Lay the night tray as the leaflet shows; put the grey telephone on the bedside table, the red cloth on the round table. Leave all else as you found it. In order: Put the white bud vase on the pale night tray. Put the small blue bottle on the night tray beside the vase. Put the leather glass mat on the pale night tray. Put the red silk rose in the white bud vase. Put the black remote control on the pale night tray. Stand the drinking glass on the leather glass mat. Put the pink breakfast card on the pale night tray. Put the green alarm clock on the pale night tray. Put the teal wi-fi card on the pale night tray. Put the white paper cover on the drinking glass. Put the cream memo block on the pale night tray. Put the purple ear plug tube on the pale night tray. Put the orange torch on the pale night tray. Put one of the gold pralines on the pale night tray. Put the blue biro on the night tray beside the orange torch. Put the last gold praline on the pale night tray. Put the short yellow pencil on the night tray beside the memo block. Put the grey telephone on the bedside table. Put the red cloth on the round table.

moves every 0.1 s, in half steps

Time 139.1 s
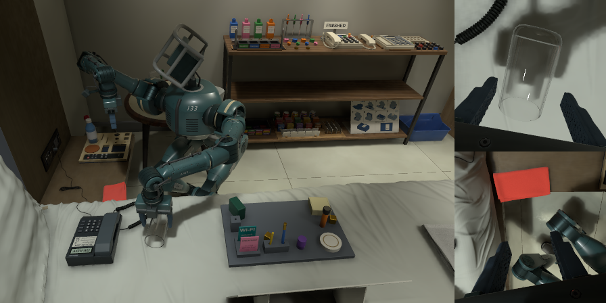C536 R388685548499600500467500594050e350643611 L447722447500600505600500497080e505672492

L496510499
L494522499500502502500
L494536499
L496540499
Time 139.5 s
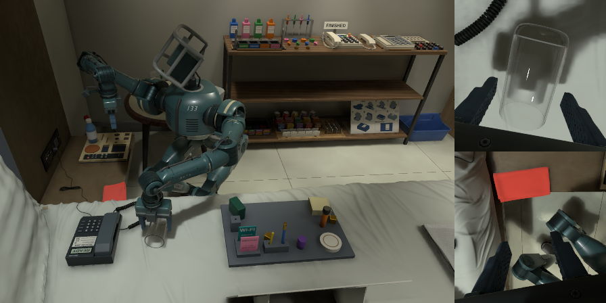C536 R388685548499600500467500594050e350643611 L446726447500600505600501496080e505674492

L498538500
L500528500
L500518500
L500512500
